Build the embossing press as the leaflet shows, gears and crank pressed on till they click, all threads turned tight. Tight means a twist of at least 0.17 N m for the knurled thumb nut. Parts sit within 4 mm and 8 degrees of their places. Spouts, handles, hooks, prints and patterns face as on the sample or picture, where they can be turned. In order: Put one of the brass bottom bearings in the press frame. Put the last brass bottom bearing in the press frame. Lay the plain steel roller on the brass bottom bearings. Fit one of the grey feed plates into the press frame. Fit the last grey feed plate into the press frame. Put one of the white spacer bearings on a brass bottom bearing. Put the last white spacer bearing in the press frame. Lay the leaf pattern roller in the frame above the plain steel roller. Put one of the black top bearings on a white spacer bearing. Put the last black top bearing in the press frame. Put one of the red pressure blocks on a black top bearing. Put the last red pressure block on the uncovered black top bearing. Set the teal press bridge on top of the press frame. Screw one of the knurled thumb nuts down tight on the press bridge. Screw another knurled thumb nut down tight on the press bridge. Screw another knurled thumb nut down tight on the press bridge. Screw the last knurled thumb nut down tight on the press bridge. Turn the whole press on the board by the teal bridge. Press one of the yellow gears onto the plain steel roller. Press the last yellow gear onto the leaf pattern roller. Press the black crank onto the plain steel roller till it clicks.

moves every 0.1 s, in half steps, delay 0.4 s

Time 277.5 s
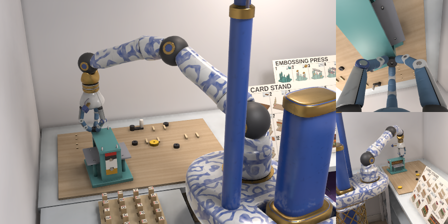C525 R433692628499600499425500566019t500483646i515508646m485509646e509611603

R500498500500614500500
R500498500500616500500
R500498500500616500500i483494492
R500498500502614499500
R500498500502614499500e493496486
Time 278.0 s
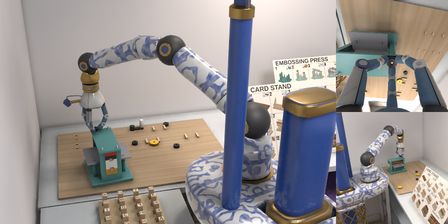C525 R433692628499600499524501597019t500483646i515508646m484509646e506609599

R500498500500614500500
R502498499500602500500
R502498499500586500500
R502500499500576500500e482500471
R502502499499564498500e465508442
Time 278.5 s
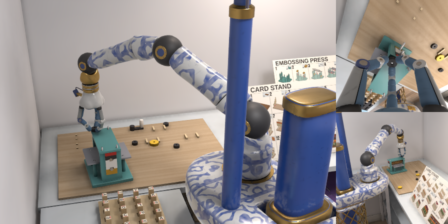C525 R433692628499600499597501523019t500483646i514509646m484509646e504607594

R502502499501554497500e451520422
R502502499502548499500i485492491m517492491e446534415
R500498500501536502500e454542430
R499498498
R500498500502504499500t500507497i489496495m511494495
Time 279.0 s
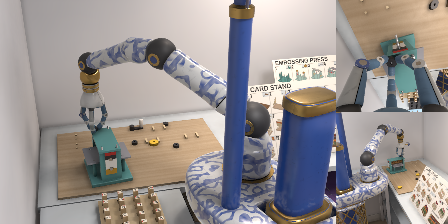C525 R433692628499600499587500450019t500483646i514509646m484508646e499608586

R500498500t500508496i487495494m512493494
Rt500507497i488496495m511494495
R500498500500496500500t500504498i493497497m506497497
R500498500500492500500t500501500i499500500m501500500
R500500500500480500500t500499500i501500500m499500500
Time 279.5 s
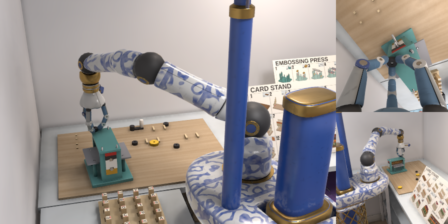C525 R433692628499600500574501433019t500483646i515509646m484509646e490614572

R500500500500458500500t500498500m499501500
R500500500500434500500i501500499m498501499
R500500500498410501500t500498500
R500498500500396500500i501500499m499501500
R501498502500392500500
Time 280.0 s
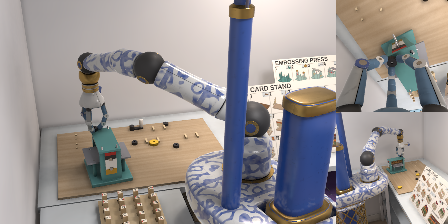C525 R433692628499600500582501443022t500481646i517510647m483509647e490614572

R502500499500390500500e507492510
R502500499500392500500i501500500
R500500500500392500500t500499500
R500498500500390500500m499500500
R501498502500390500500i501501500
